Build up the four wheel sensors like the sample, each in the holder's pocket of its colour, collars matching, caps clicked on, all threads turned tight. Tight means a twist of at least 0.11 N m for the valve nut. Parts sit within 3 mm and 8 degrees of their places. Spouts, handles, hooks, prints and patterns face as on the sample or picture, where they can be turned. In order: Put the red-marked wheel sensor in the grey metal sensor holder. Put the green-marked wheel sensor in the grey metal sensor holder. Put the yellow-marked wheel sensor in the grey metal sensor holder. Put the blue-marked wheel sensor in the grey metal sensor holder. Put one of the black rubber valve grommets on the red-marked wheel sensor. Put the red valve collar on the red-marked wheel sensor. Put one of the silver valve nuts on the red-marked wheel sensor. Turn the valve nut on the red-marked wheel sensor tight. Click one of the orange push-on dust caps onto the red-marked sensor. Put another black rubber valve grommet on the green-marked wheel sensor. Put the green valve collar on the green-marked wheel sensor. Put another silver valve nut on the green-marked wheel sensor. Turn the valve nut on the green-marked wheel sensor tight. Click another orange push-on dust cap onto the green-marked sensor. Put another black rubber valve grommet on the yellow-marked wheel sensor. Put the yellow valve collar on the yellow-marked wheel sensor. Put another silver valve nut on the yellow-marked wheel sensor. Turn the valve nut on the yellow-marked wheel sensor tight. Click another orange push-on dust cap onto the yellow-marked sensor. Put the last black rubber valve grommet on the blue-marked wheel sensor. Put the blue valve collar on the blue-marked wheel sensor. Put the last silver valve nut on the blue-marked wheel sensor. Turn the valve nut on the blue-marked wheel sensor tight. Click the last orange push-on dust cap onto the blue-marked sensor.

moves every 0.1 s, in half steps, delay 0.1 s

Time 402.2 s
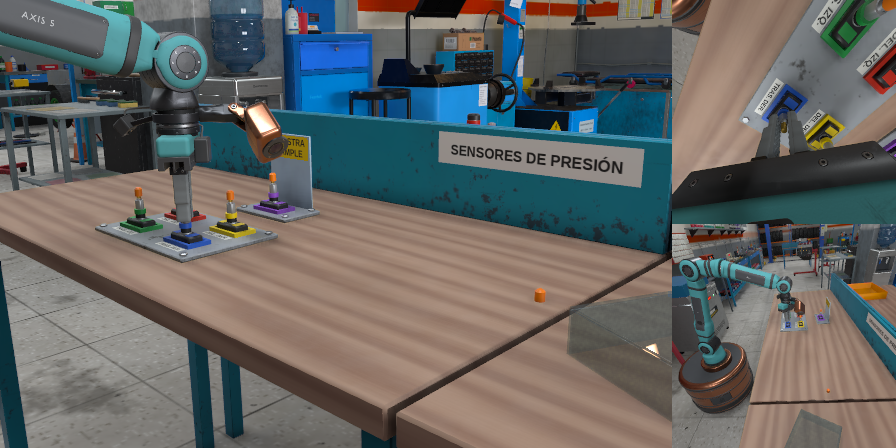C515 R443563505500600500499500600012

R500498498500608500500
R500498498500610500500
R498498498500610500500
R498498498500608500500
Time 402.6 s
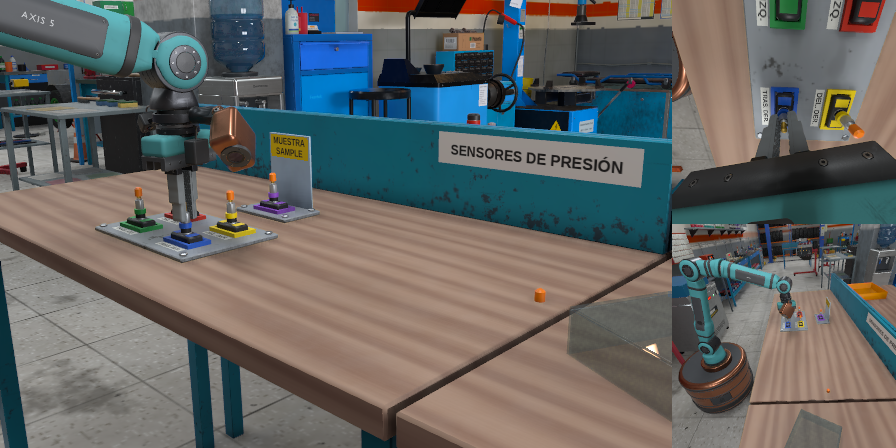C515 R443563505500600500558500582012

R498498498500602500500
R500500498500590502500
R500500498500576502500
R500500498500564502500
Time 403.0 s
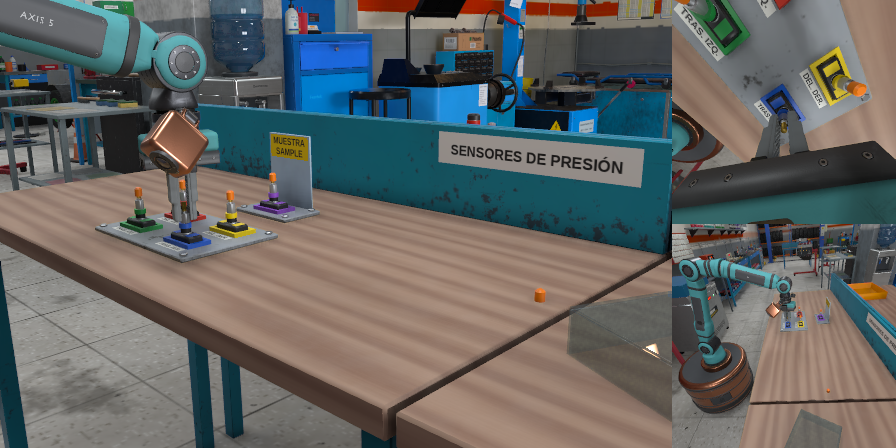C515 R443563505500600500594500534012

R500500498500554500500
R500498498500536500500
R500498498500520500500
hold
